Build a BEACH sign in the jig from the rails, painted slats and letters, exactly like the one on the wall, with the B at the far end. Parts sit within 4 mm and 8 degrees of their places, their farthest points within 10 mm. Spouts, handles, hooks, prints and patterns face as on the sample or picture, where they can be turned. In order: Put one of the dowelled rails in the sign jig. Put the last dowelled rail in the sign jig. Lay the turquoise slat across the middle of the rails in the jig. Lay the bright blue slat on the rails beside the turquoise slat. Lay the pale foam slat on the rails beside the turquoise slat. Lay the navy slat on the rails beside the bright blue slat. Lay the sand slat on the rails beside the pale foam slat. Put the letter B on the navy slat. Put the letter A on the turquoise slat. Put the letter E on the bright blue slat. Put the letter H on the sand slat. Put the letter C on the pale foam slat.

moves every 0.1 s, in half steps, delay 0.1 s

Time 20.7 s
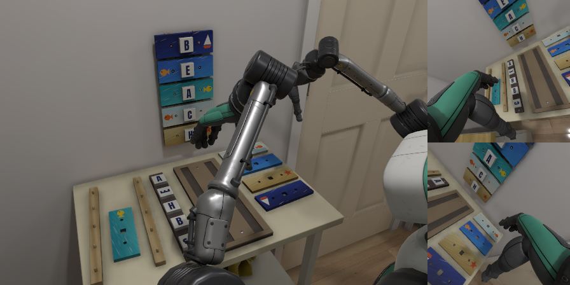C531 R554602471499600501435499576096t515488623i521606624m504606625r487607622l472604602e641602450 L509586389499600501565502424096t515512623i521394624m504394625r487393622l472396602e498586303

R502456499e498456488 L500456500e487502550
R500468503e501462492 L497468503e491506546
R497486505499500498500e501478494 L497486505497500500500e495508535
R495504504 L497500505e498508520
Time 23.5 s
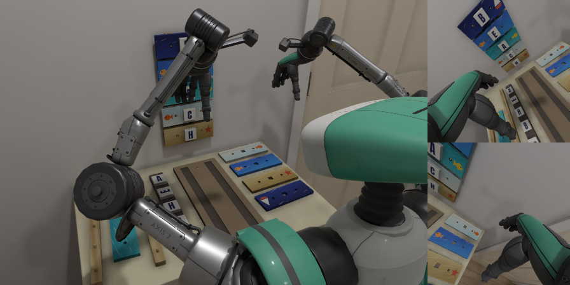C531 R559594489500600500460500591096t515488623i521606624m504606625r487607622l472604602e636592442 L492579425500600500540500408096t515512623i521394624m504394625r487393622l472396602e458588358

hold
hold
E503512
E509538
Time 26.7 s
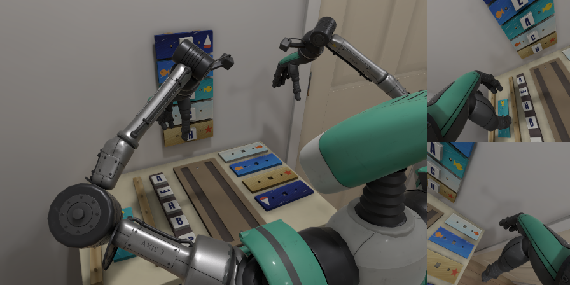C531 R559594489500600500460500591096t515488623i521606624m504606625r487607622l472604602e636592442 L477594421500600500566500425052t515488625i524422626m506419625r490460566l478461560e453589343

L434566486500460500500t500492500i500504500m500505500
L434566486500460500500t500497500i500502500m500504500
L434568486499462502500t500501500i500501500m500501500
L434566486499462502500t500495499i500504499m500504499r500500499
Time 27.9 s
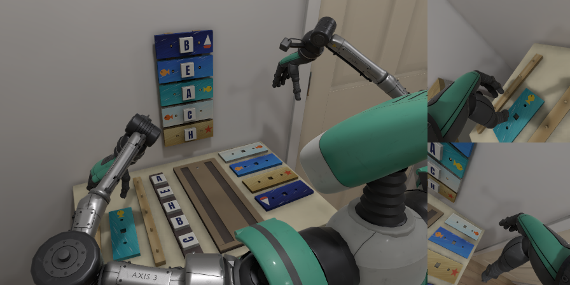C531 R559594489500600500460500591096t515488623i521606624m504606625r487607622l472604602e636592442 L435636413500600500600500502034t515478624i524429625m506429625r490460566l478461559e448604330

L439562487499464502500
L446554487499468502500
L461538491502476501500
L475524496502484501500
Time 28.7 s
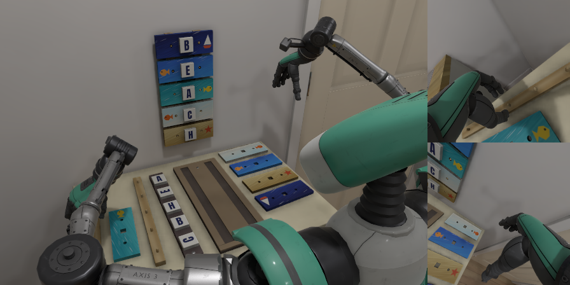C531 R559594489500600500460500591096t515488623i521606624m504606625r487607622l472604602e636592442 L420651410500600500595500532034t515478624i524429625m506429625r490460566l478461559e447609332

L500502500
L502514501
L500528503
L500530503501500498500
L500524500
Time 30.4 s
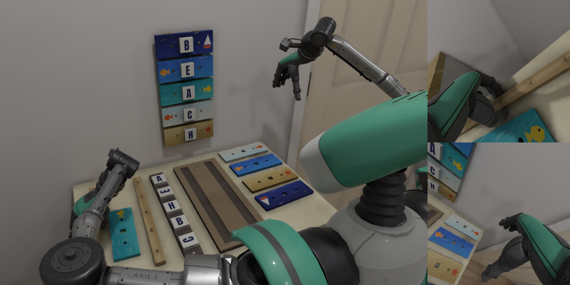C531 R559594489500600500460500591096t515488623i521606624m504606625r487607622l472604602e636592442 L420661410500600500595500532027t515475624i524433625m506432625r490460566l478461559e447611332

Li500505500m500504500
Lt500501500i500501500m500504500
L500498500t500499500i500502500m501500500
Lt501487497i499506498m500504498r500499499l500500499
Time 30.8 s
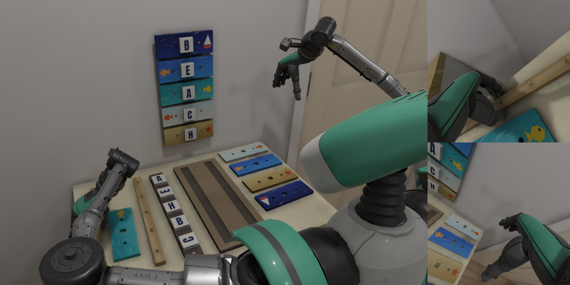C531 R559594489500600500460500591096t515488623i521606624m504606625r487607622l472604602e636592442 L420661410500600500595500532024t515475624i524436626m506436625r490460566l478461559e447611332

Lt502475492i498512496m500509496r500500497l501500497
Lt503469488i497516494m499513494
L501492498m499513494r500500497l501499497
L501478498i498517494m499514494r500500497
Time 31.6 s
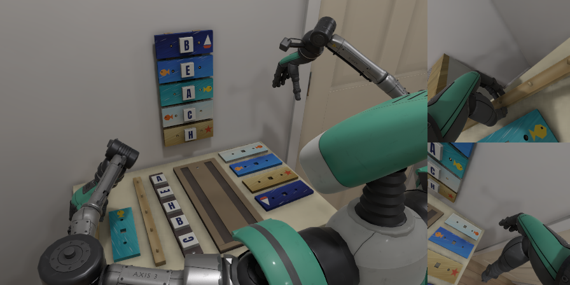C531 R559594489500600500460500591096t515488623i521606624m504606625r487607622l472604602e636592442 L421653411500600500595500532020t515471624i525437625m507436625r491460559l479460554e447609333

L562492525
L586498533500498500500e506490543
L598498538500496500500r499499499l500499498e508488550
L601498540e514480563
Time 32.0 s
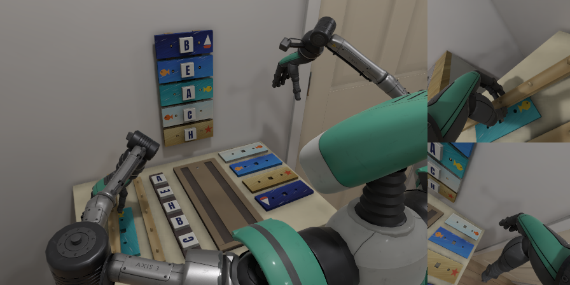C531 R559594489500600500460500591096t515488623i521606624m504606625r487607622l472604602e636592442 L435651416500600500594500533020t515471624i525437625m507436625r491459557l479459552e448608338

L603500542498496499500e520468568
L603496542r500498499e527450568
L602498539500496500500e533446568
Re500502500 L602498539500496500500e542448569
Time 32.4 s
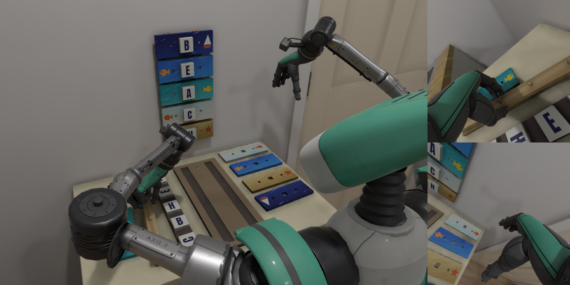C531 R559594489500600500460500591096t515488623i521606624m504606625r487607622l472604602e636592442 L457651425500600500593500535020t515471624i525437625m507436625r490457556l478458551e452601352

L602498539e552446573
L601498540500496497500e560444569
L597502539e568444565
L592512536500496500500e574456565
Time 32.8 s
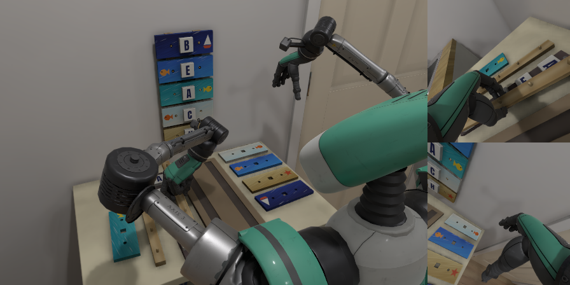C531 R559594489500600500460500591096t515488623i521606624m504606625r487607622l472604602e636592442 L479651433500600500592500538020t515471624i525437625m507436625r490457556l478458551e463589367

L574514529e558476549
L552516519t505470488e535498533
L527514509e516506518
L509504505501500498500
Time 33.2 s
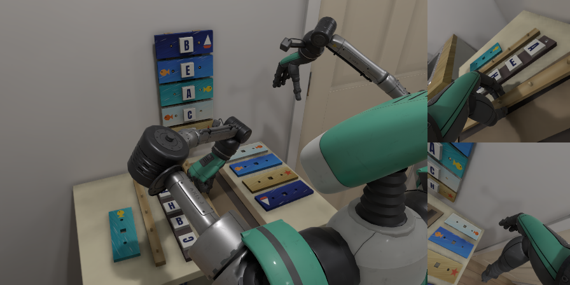C531 R559594489500600500460500591096t515488623i521606624m504606625r487607622l472604602e636592442 L493655439500600500592500540020t515471624i525437625m507436625r490457556l478458551e475584378

hold
hold
hold
L501506498500496500500
L503510497499494502500
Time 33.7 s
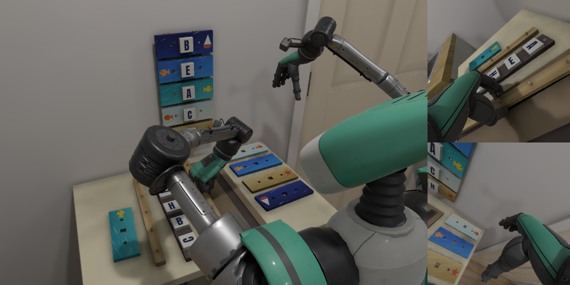C531 R559594489500600500460500591096t515488623i521606624m504606625r487607622l472604602e636592442 L494655439500600500592500540020t516471624i525437625m507436625r490457556l478458551e476584379

L503510497495496509500
L501508498495498516500e529494521
L503508500494500513500t500481492i497514495m499508498e533486519
L501512498497500507500e523492513
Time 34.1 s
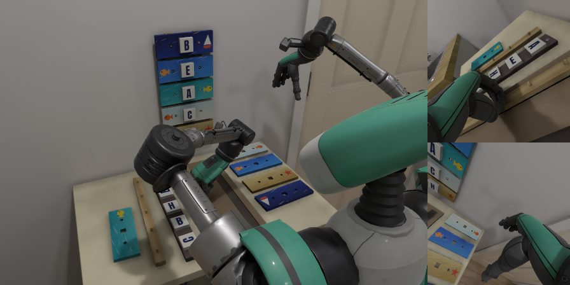C531 R559594489500600500460500591096t515488623i521606624m504606625r487607622l472604602e636592442 L494656439494600498590506542000t520453618i523445623m506449619r490457556l478458551e479584382

L501512498t498491497i498508498m500501501e511498506
L503514500t499495499m501499501r500500501l500500501
L501514498501500493500t498500501i499506498m501497502r500501501
L498516496502500488500t498504503i500505499m501494504r500501502l501501502
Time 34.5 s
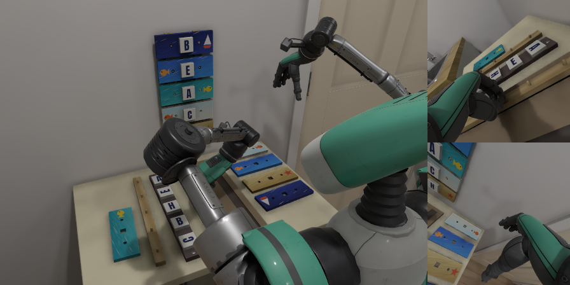C531 R559594489500600500460500592096t515488623i521606624m504606625r487607622l472604602e636592442 L495656439490599497590510543000t518452618i523444624m505452619r490457556l478458551e482583383

L492516494503500487500t497508504i500500501m500493505r500501503l501501503
L491516492503500490500
Lt498500501i500500501m500496503r500501503l500501503
Lt499497499i500502500m500499501
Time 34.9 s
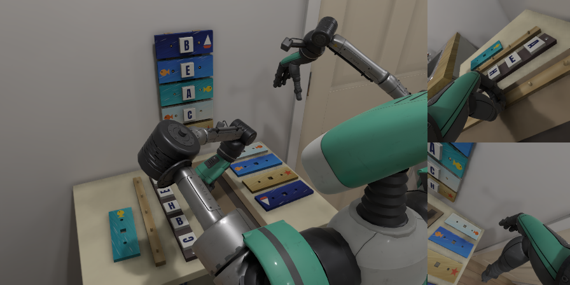C531 R560594489500600501460500591096t515488623i521606624m504606625r487607622l472604602e636592442 L495656439497600500590503543000t517459622i523448624m506448623r490458559l479459554e479583381

hold
Lt499494498i500502499m500502499
L495516496m500502499l501500500
L495510496t499499500i500497501m500498500r500500501l501500501
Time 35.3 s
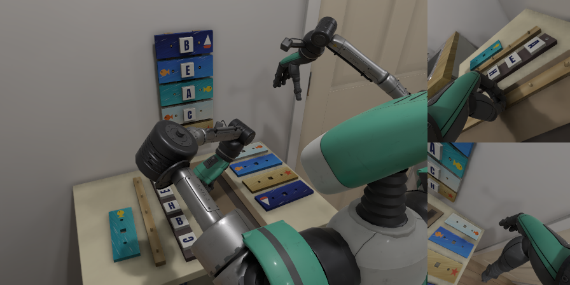C531 R560594489500600500460500591096t515488623i521606624m504606625r487607622l472604602e636592442 L495656439498600501590502543000t517459622i523450624m506447624r490459561l478460556e479583380

L495502496t498510501i501489501m501489501r500500502l500500502
L495500496t498518502i501482502m501484502r500501504l500501504
Lt498518502i500486501m500486502l500501503
Lt499513501i500485501m500491501r500500502
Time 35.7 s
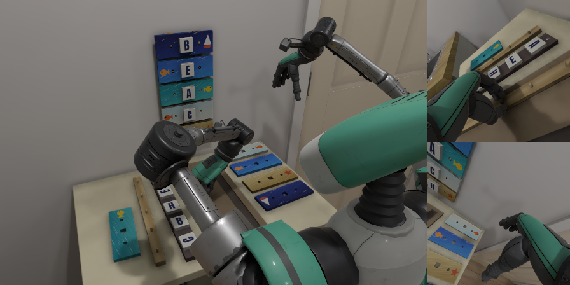C531 R559594489500600500460500591096t515488623i521606624m504606625r487607622l472604602e636592442 L494656439498600500590502543020t516470624i524437625m506434625r490460564l479461559e478583380

Lt500504500i500494500m500497500r500500501
hold
Li500501500
L500494500
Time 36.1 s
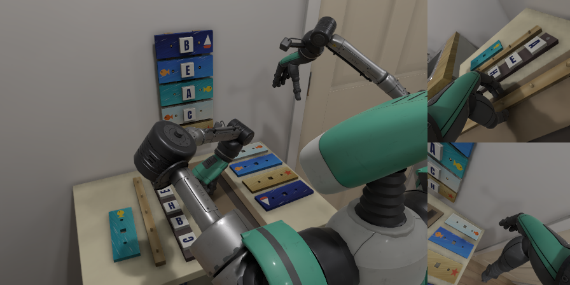C531 R559594489500600500460500591096t515488623i521606624m504606625r487607622l472604602e636592442 L494656439498600500590502543034t515478624i524428625m506429625r490460566l479461560e478583380

L500482500
L494474498
L487472494501502498500
L469480488
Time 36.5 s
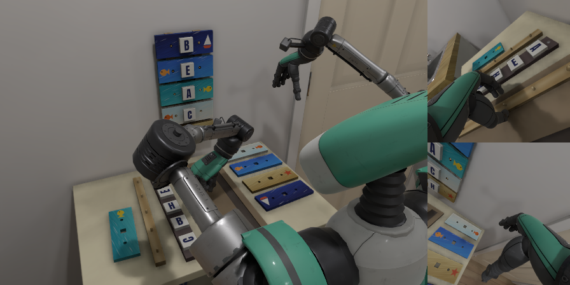C531 R559594489500600500460500591096t515488623i521606624m504606625r487607622l472604602e636592442 L493653438498600500591502542034t515478624i524429625m506429625r490460566l479461560e478581379

L447490480498504499500
L424498473498504499500e458494453
L414500467500504497500e454494442
L408500464501506498500e452500438
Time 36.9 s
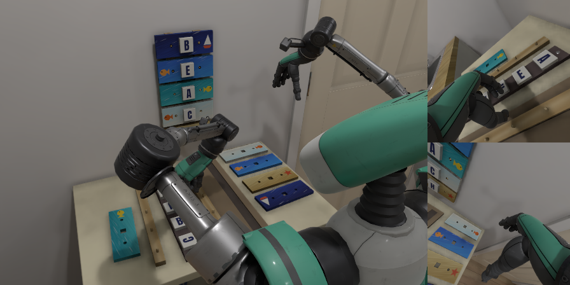C531 R559594489500600500460500591096t515488623i521606624m504606625r487607622l472604602e636592442 L481651434499600500592501540034t515478624i524429625m506429625r490460566l479461560e471580372

L405500465501506498500e453506437
L410504466500504500500
L420516469500504500500
L435520476500504500500
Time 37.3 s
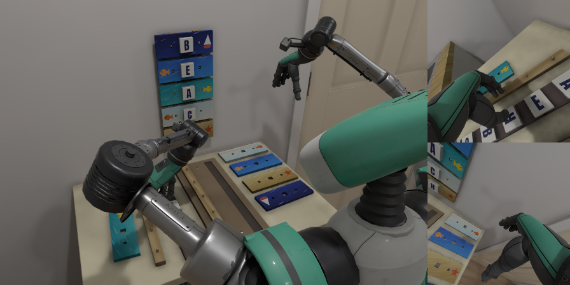C531 R559594489500600500460500591096t515488623i521606624m504606625r487607622l472604602e636592442 L461652427501600500593499536034t515478624i524429625m506429625r490460566l479461560e462581359

L456516485
L476510491500502500500
hold
hold
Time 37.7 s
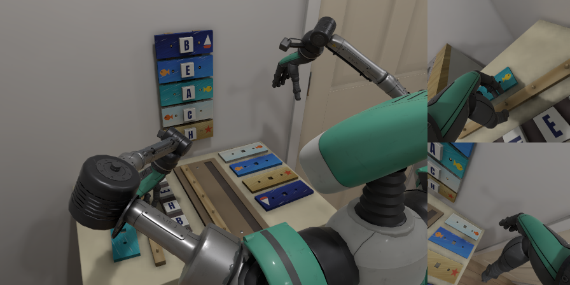C531 R559594489500600500460500591096t515488623i521606624m504606625r487607622l472604602e636592442 L453655424501600500594499534034t515478624i524429625m506429625r490460566l479461560e457584353

hold
hold
L502512501
L503524500
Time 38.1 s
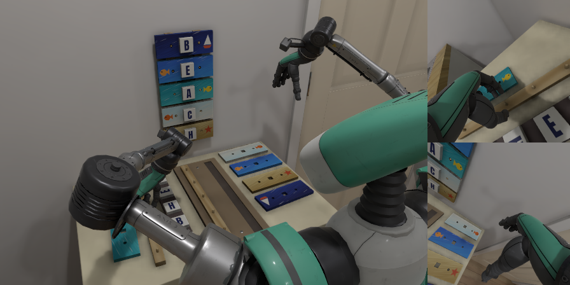C531 R559594489500600500460500591096t515488623i521606624m504606625r487607622l472604602e636592442 L453655424501600500594499534034t515478624i524429625m506429625r490460566l479461560e457584352

L501528498
L501524498t500498500i500503500m500503500
L500516500t500496500i500505500m500505500
L500508500i500505500m500505500
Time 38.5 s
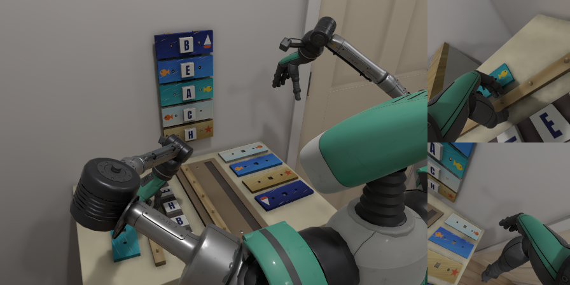C531 R559594489500600500460500591096t515488623i521606624m504606625r487607622l472604602e636592442 L454660424501600500594499534031t515477624i524431625m506431625r490460566l479461560e457586354

L500504500t500496500i500505500m500505500
Lt500497500i500505500m500505500
Lt500501500i500505500m500505500
Lt500490498i499505499m500504498r500500499l500499499
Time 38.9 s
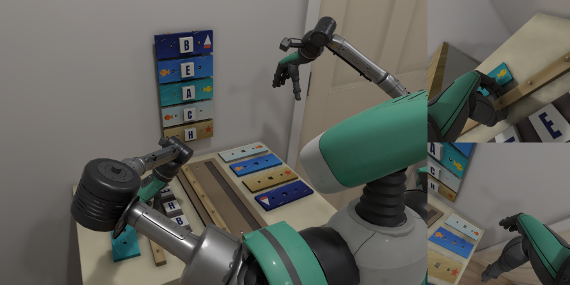C531 R559594489500600500460500591096t515488623i521606624m504606625r487607622l472604602e636592442 L453661424501600500594499534023t515474624i524436626m506436626r490460566l479461560e457586354

L500498500t502477493i498509496m499508495r500500497l501500498
L500488500t503467488i498512495m499512494l501500497
L500474500t503470489i498513495m499513494r500500497l501499497
L503456500t503471489i498515495m500514494r500500497l501500497
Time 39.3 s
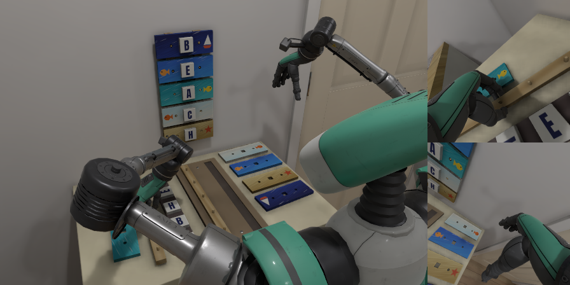C531 R559594489500600500460500591096t515488623i521606624m504606625r487607622l472604602e636592442 L453659424501600500594499534020t515471624i523437625m506437625r490460563l479461557e457586354

L507446501r500500497l500500498
L522452508r500500497l500500498
L541470515500498500500
L564484526m498515494r500499497l500499498
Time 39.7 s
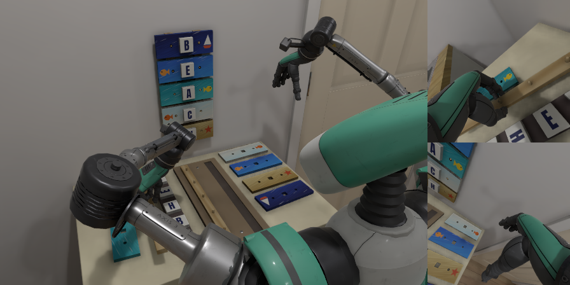C531 R559594489500600500460500591096t515488623i521606624m504606625r487607622l472604602e636592442 L457650425501600501594499534020t515471624i523437625m507437625r491460559l479460554e458583353

L582496532500498500500e536484554
L592500536
L595498538500496500500r499499499l500499499
L596498536
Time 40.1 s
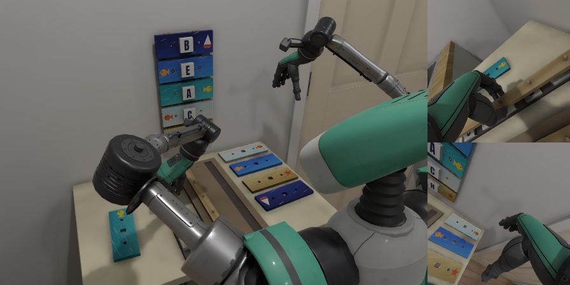C531 R559594489500600500460500591096t515488623i521606624m504606625r487607622l472604602e636592442 L474649432501600500593499536020t515472624i523437625m505437625r491459557l479460552e464580363

L596500537
L596500537500498500500r500499499l500499499e558500559
L596500537e566498558
L594498537501498498500e577486551
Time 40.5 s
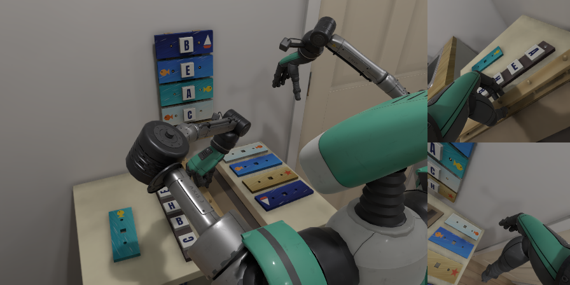C531 R559594489500600500460500591096t515488623i521606624m504606625r487607622l472604602e636592442 L495649440501600500592499538020t515472624i523437625m505437625r490458556l478458551e475581377

L589502536501498498500e576492546
L573512528e560508540
L553526520e540518530
L527528511501498498500
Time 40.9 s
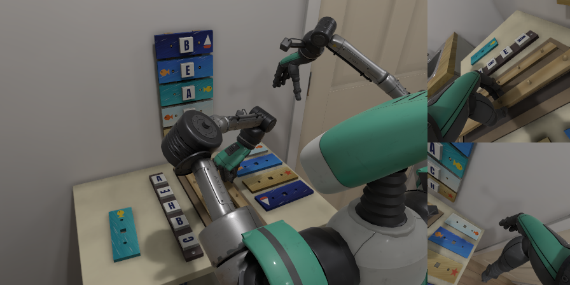C531 R559594489500600500460500591096t515488623i521606624m504606625r487607622l472604602e636592442 L512651446501600500592499539020t515472624i523437625m505437625r490458556l478458551e491580387

L510524503
L503512500
hold
hold
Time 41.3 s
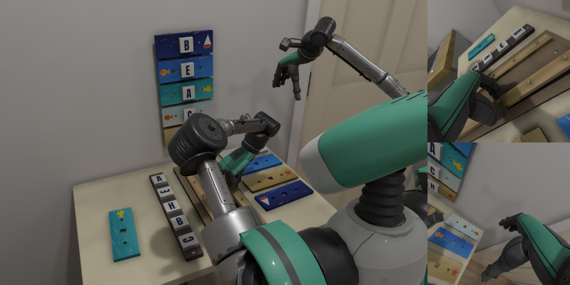C531 R559594489500600500460500591096t515488623i521606624m504606625r487607622l472604602e636592442 L515655447501600501592499540020t515472624i523437625m505437625r490458556l478458551e494583390

hold
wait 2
L498498499
hold
L498498499
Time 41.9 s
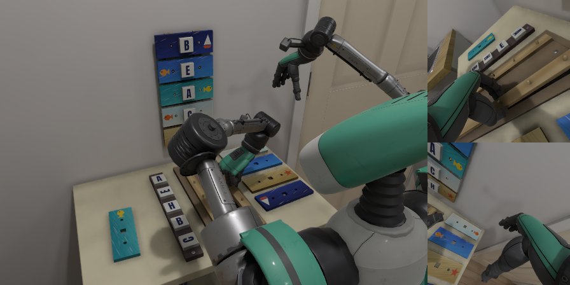C531 R559594489500600500460500591096t515488623i521606624m504606625r487607622l472604602e636592442 L514655447501600501592498540020t515472624i523437625m505437625r490458556l478458551e493583389

hold
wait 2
L500506500495504509500
L502512501492506517500
L502514501493504515500
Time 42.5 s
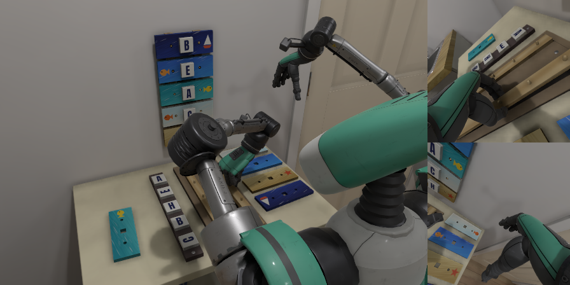C531 R559594489500600500460500591096t515488623i521606624m504606625r487607622l472604602e636592442 L514655447499600499592501539020t515472624i523437625m505437625r490458556l478458551e494583390

L502508501497500507500
L504504501
L506502502t502471489m500514494r500499500
L504500501504500495500
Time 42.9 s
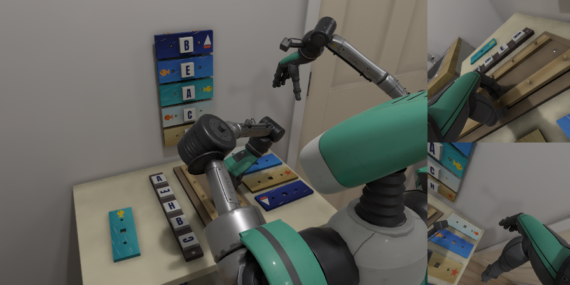C531 R559594489500600500460500591096t515488623i521606624m504606625r487607622l472604602e636592442 L514658448492600496592509538020t515472624i523437625m505437625r490458556l478458551e498585392

L498500499505500491500
L497502497504500488500
L497502497503500490500
L497502497
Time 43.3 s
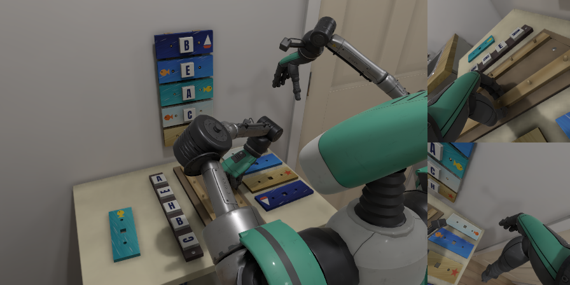C531 R559594489500600500460500591096t515488623i521606624m504606625r487607622l472604602e636592442 L514658448498600499592503538020t515471624i523437625m506437625r490457556l478458551e495585391

L498500499
hold
hold
L500498500503500497500t500485496i499508498m500507497
Lt501500500i500501500m500501500
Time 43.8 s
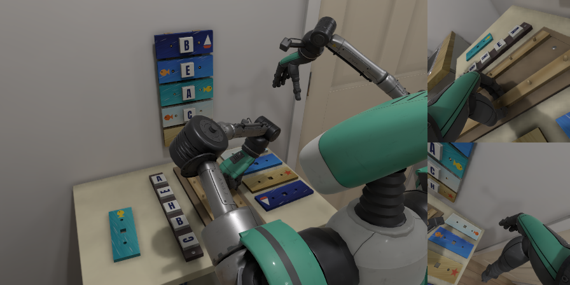C531 R559594489500600500460500591096t515488623i521606624m504606625r487607622l472604602e636592442 L514659448500600499593500538020t515471624i523437625m506437625r490457556l478458551e494585391

L498498499503500497500t500501500i500499500m500499500
Lt500501500i500498500m500498500
Lt500501500i500498500m500498500
Lt500502500i500497500m500497500
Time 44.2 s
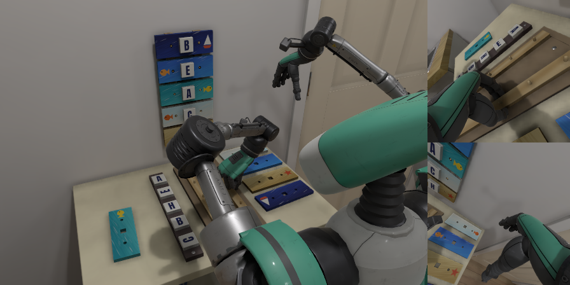C531 R559594489500600500460500591096t515488623i521606624m504606625r487607622l472604602e636592442 L514658448502600501592498538025t515474624i523434626m506435626r490457556l478458551e492585390

Lt500504500i500495500m500495500r500501504l501502502
Lt500503500l500501503
Lr500502507l501502506
L500492500r500500504l500501504
